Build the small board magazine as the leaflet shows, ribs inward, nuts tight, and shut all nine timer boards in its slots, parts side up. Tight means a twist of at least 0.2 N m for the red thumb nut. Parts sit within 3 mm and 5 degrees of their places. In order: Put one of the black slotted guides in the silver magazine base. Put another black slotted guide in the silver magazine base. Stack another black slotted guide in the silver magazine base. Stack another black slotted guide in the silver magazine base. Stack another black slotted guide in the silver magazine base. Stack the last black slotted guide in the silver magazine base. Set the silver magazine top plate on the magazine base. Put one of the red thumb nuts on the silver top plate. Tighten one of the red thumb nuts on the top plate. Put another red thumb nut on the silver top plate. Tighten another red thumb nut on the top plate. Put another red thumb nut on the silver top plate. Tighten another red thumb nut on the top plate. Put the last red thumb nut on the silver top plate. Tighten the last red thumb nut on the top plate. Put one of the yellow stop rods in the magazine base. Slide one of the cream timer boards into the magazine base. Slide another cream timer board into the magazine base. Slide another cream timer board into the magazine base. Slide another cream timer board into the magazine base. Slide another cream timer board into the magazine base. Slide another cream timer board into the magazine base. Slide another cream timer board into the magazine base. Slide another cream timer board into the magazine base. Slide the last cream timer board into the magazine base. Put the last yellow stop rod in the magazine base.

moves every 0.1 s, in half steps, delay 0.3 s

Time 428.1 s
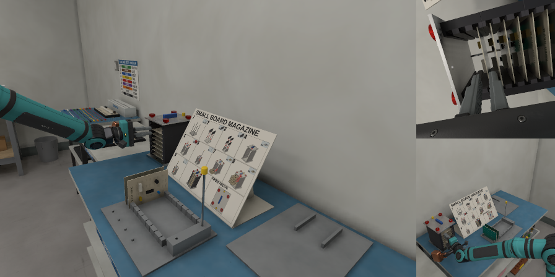C519 R435582501585500553500600501012

R477520354548496542500
R487522350553496545500
R495522349553498547500
R501522348553498547500
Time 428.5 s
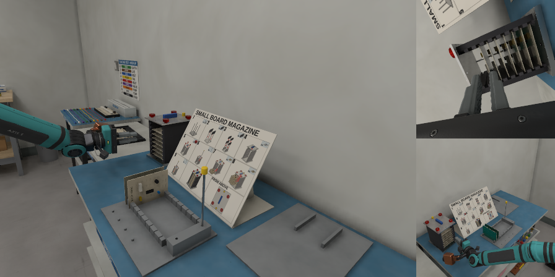C519 R427585480583503555484597520017

R507518350553500547500
R513516353551500547500
R519514364547502546500
R522512374544502542500
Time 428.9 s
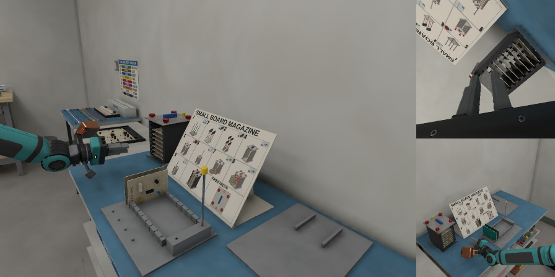C519 R426588455581507559459578547017

R523510380542502540500
R524510383540504539500
R524510383538504539500
R524510383538504539500
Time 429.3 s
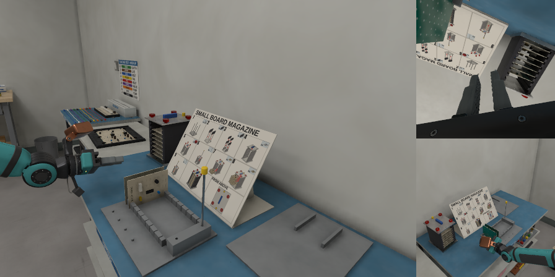C519 R430591434578511561443551564017

R524508383538504539500
R523508392536504537500
R521506408531504534500
R521506432524504525500
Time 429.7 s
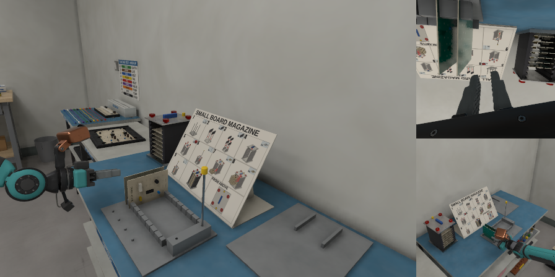C519 R434593415576514563435522573017

R521502463514504516500
R518498485509502509500
hold
hold
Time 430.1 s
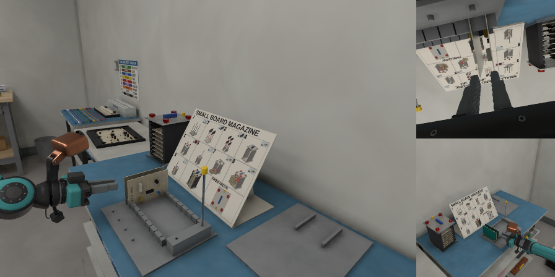C519 R437594402575517564435500576017

hold
hold
R507502505
R514508512
R528516524
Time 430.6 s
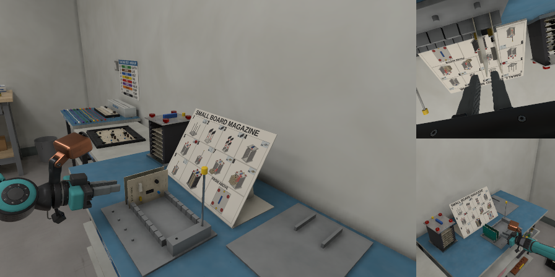C519 R439594402575517564435497576017

R539520531
R537516531
R530512526
R516504514
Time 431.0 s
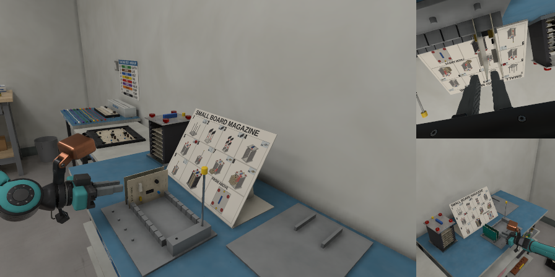C519 R442596404575517564435497576017

R507500507
hold
hold
hold
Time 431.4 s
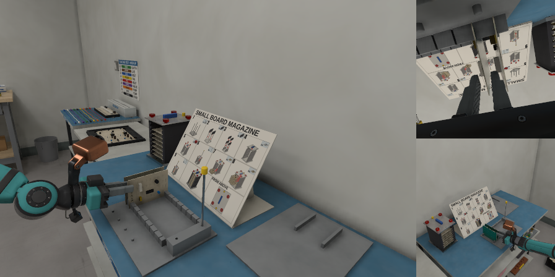C519 R447598408575517564435497576017

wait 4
R498498500500500500482
hold
hold
hold
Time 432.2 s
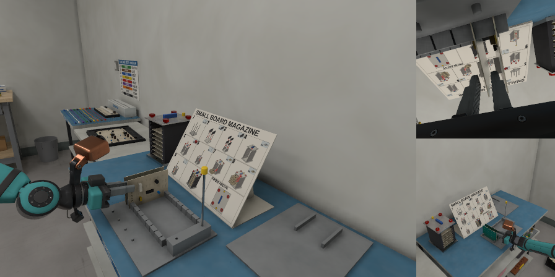C519 R447598409575517564435497576012

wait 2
R493488495
R488476490
R480460485
R475450481498500498500
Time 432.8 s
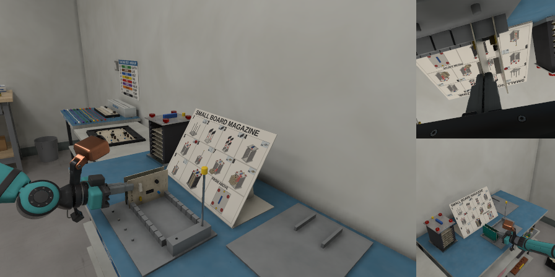C519 R447598409575517564435497576001

R474444488493500493500
R475436495488500484500
R478422513475498469500
R478408531463498455500
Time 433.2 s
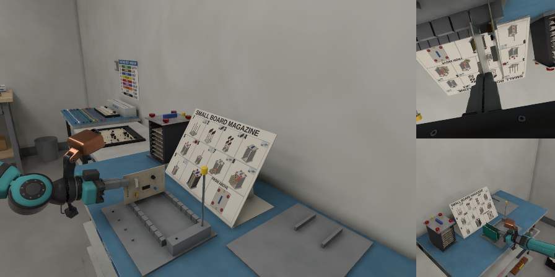C519 R443591406575517564435499576001

R477418552456498448500
R473436564454498448500
R472460573457498452500
R473476579462498457500
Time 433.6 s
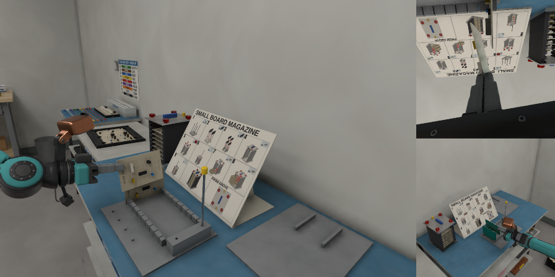C519 R440578411578512562437527573001

R473490581464500461500
R472496585464500463500
R469498591462500461500
R467498598462500461500
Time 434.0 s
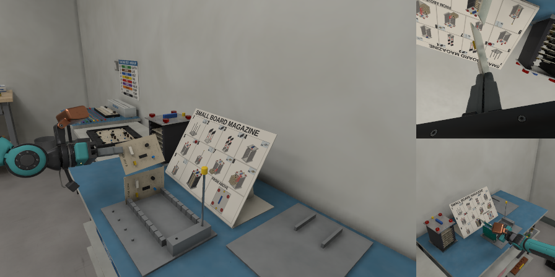C519 R436573423580506560448558563001

R465500606460502461500
R462500619456504460500
R456500630452504460500
R453502638452504460500
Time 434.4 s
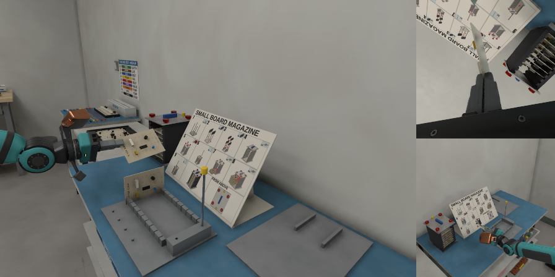C519 R431573439581501559464580548001

R447508641452504464500
R443514637453506468500
R441518626458506474500
R448518602465504479500
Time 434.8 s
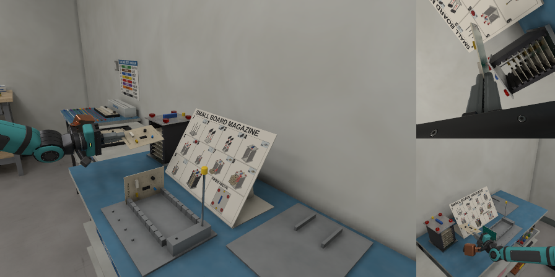C519 R424574461583499556485596525001

R460516576473502484500
R481508551484500490500
R499504533
hold
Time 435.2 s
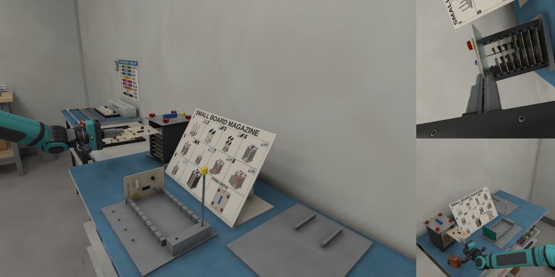C519 R415577480585500553498600504001

hold
hold
hold
hold
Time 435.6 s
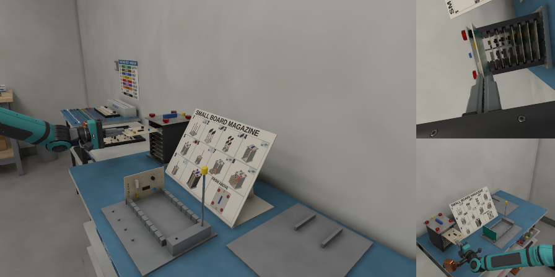C519 R415578484585500553500600500001

hold
R502496500
R507496503
R509496505500498500500
R509498507
R509498507
R509498509
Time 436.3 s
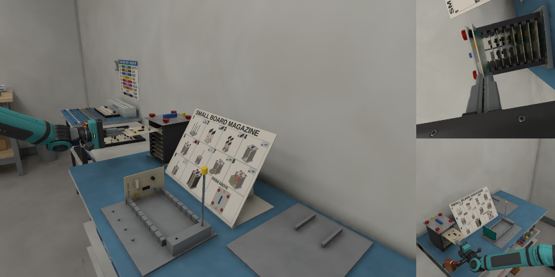C519 R416578485585500553500600501001

R509498509
R509498507
R507496505
R504496501
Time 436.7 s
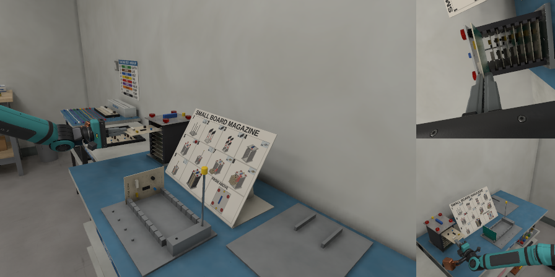C519 R418578486584500554500600500001

hold
hold
R509496507
R521496519
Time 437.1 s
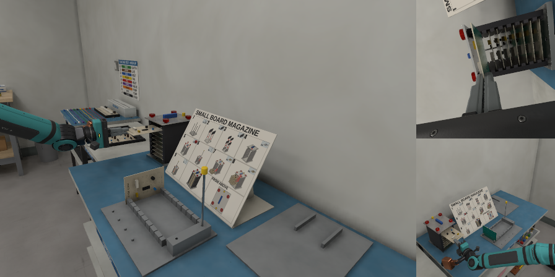C519 R419578487584500554500600500001

R544498538
R560500554
R574498566
R577498570
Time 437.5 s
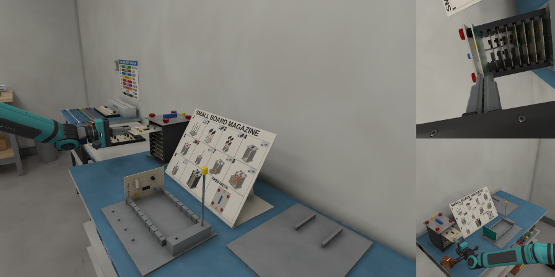C519 R422578490584500554500600500001

R579496570
R574496568500500498500
R563496556
R546498540
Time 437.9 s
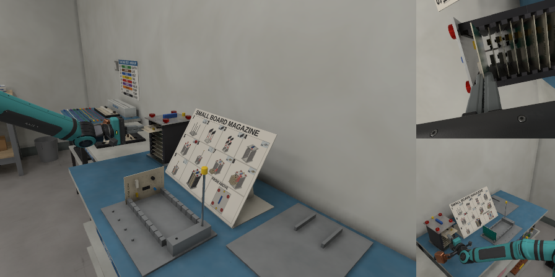C519 R435578502584500554500600500001

R525496523
hold
hold
hold
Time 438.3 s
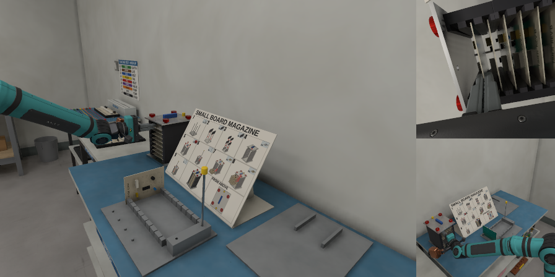C519 R443578510584500554500600500001

R500498498500500500514
R500498498500500500512
hold
hold
hold
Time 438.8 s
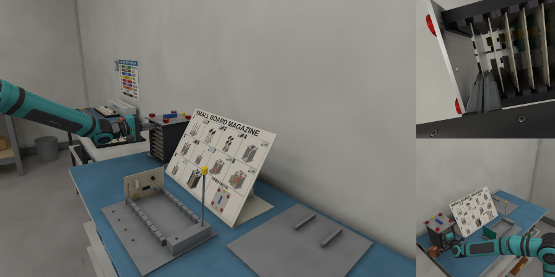C519 R444578510584500554500600500012

R500496498
R500494498
hold
hold
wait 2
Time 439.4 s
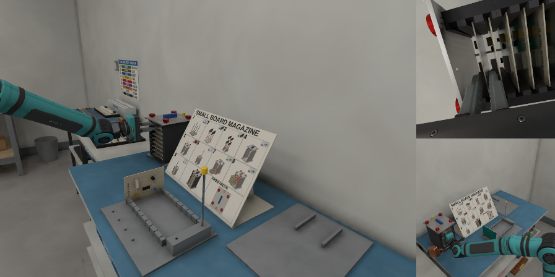C519 R444578510584500554500600500012

hold
R488496490
R477496477
R451496454
R434496433502500502500
R430500409511500508500
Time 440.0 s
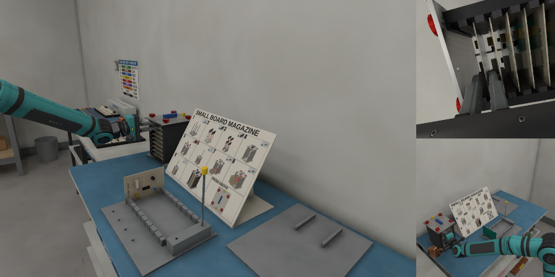C519 R443577509584500554500600500012

R442504389521498519500
R461512370537496531500
R479516353548496542505
R490520344555496547500
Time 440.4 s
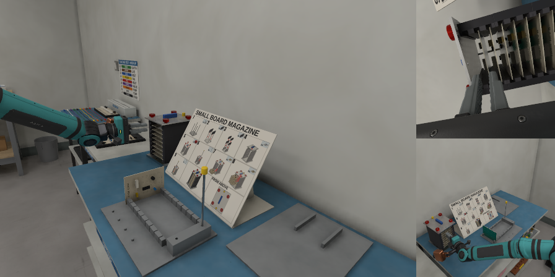C519 R432578496584500554496600505012

R493520339558498550500
R495522339558498552500
R497522341558500552500
R501524348554500551500
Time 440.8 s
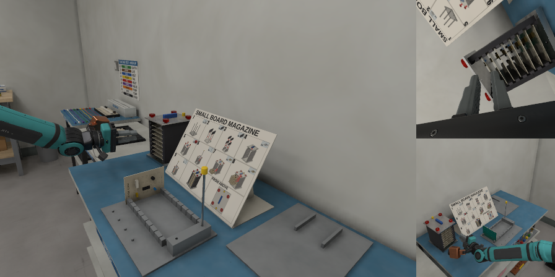C519 R430581471582504558472590533017

R502524358549502548500
R504524370547502546500
R505524380542504542500
R506524386540504541500
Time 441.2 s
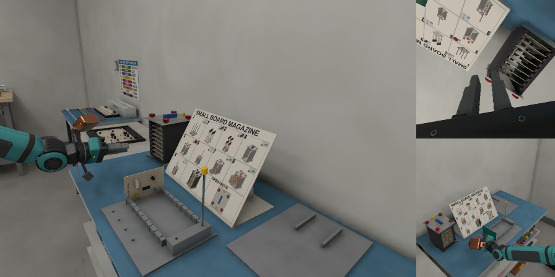C519 R429585446579509561449564557017

R508524388538504539500
R508524388540504541500
R508524388538504539500
R510522400536504537500
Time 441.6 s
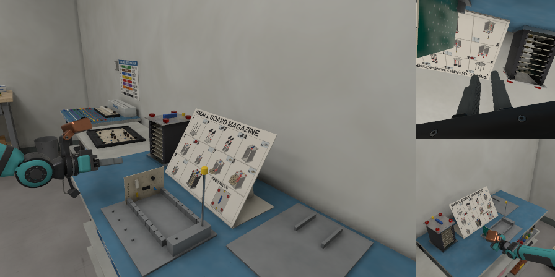C519 R430589427577513562437535570017

R510518416529504532500
R513512448520504523500
R514506474512504512500
R513502492
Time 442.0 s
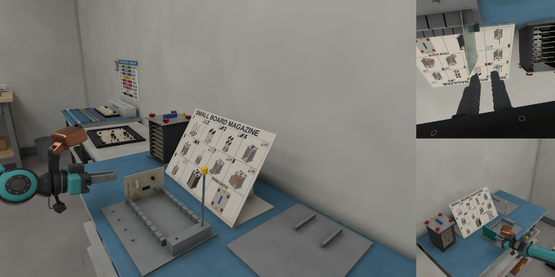C519 R432593410575516564434506575017

hold
hold
R500496498500500500500
hold
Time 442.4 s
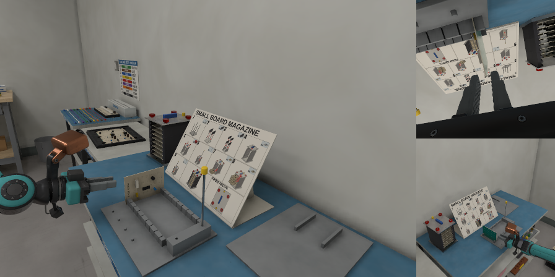C519 R434594407575517564435498576017

hold
hold
R505504505
R514508512
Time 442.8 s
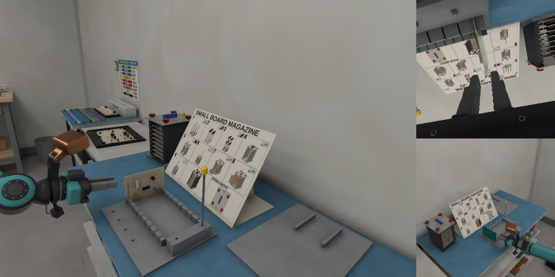C519 R434594407575517564435498576017

R528516524
R537518531
R537516531
R530510526
R518504516
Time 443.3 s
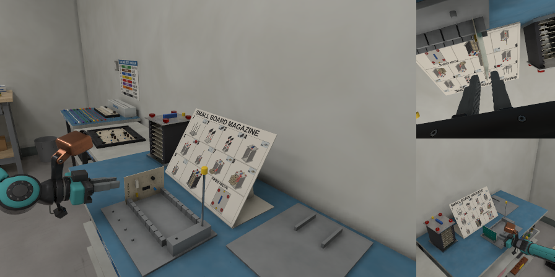C519 R437596410575517564435498576017

R507502507
hold
hold
hold
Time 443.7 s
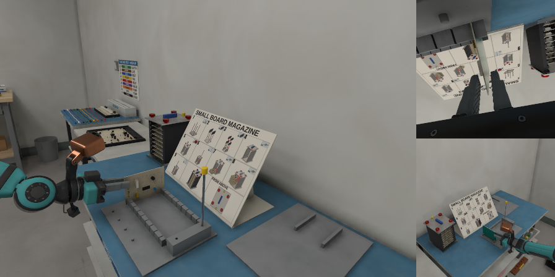C519 R442598414575517564435498576017

R498498498500500500482
hold
hold
hold
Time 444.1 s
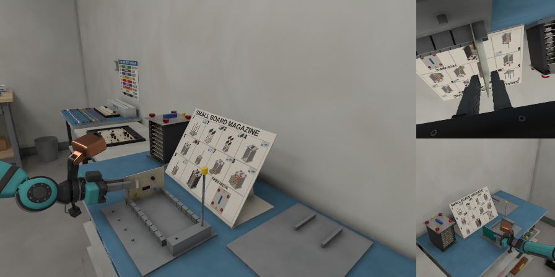C519 R442598414575517564435498576012

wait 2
R493486495
R486472490
R479458483
R473450484
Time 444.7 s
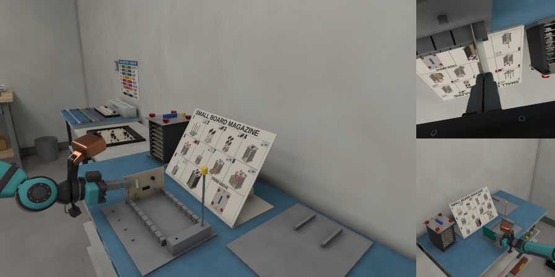C519 R442598414575518564435498576001

R467452497495498493500
R462460516490496485500
R450466546478494471500
R441470569468492460500
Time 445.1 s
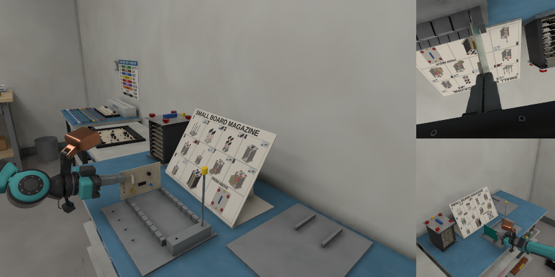C519 R438591412575517564435499576001

R439472583463492453500
R444474589461492453500
R450474592461492453500
R457472593461494455500
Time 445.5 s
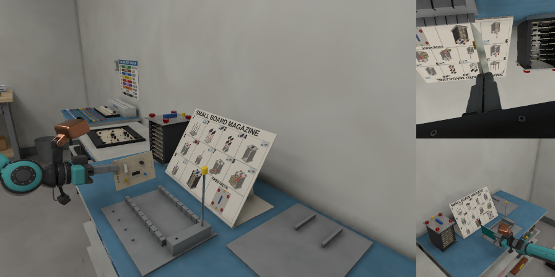C519 R430586421576513564435524572001

R463470592459496455500
R467470594459498455500
R469470595457500456500
R470472599455502456500
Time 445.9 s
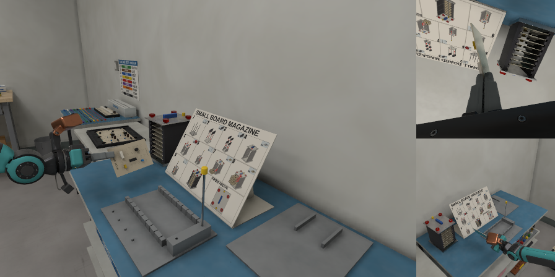C519 R423582436576507564443555561001

R470470603453504454500
R471474609449506453500
R472476617445508451500
R475478621441510452500
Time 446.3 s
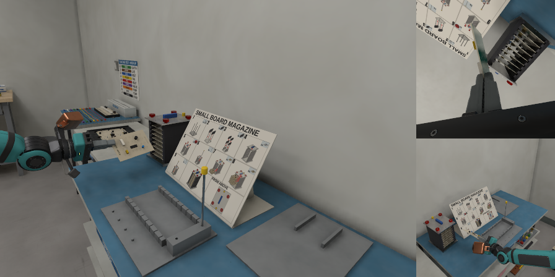C519 R418577453579504562461581544001

R480482616443510456500
R487486605450510461500
R499490581466506473500
R510492555480504485500
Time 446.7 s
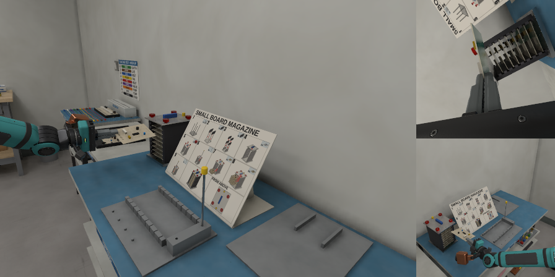C519 R414574472583501556488598516001

R512494529
hold
hold
hold
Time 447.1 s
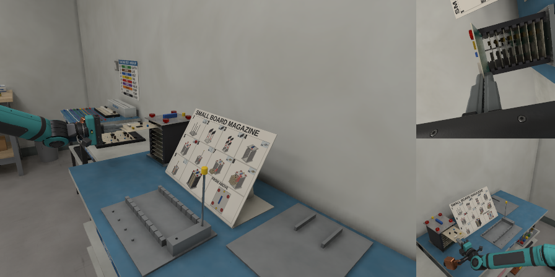C519 R415573484585500553500600500001

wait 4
R501498496
hold
hold
hold
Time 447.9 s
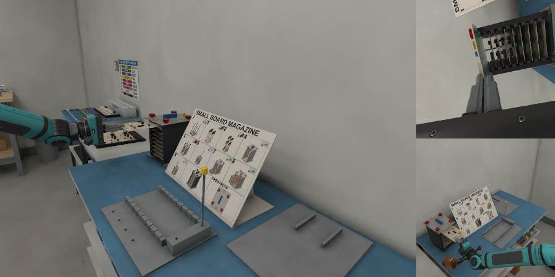C519 R415573484584500554500600500001

hold
R500496500
R504498501
R507498505500498500500
R509498507
R509496507
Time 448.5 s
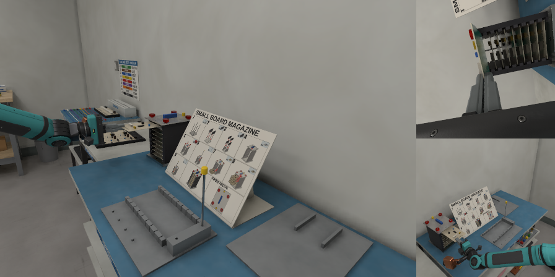C519 R416573484584500554500600500001

R509496507
R509498507
R509498507
R507498505
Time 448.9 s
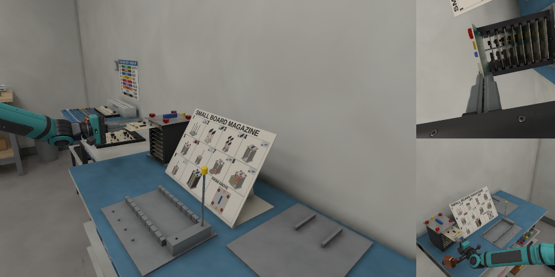C519 R418573485584500554500600500001

R505498503
hold
hold
R500496498
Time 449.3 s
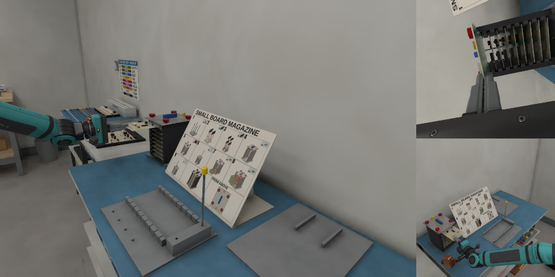C519 R419573487584500554500600500001

hold
R502496500
R509498507
R521498517
R540498537
R558496552
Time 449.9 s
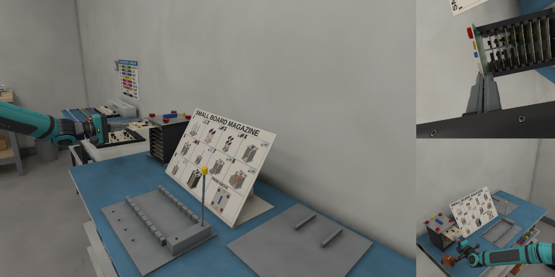C519 R419573487584500554500600500001

R570498563
R572496564
R560496554
R544496538
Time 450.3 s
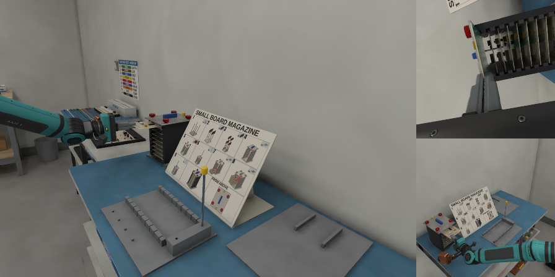C519 R428573495584500554500600500001

R523496521
hold
hold
hold
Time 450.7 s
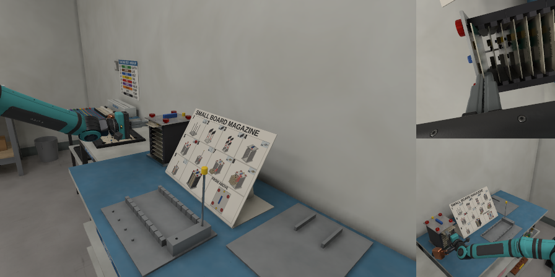C519 R436573503584500554500600500001

hold
R500498498500500500514
R500498498500500500512
hold
hold
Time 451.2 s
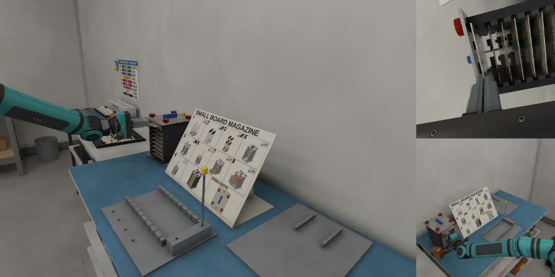C519 R437573503584500554500600500004

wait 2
R491496491
R484496484
R474498475
R472504472
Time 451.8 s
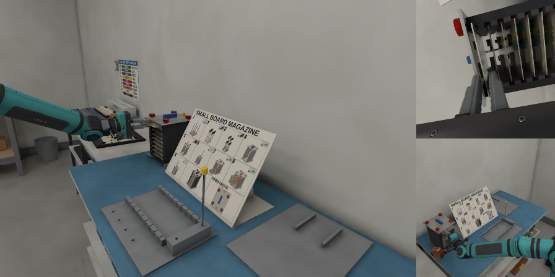C519 R437573503584500554500600500012

R477512477
R486518486
R500516498
R511508508
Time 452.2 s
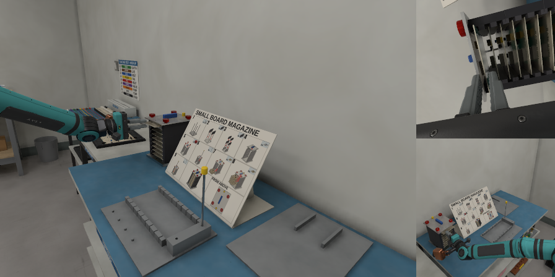C519 R433574500584500554500600500012

R523500519
R528498524
R532498528
R532498528
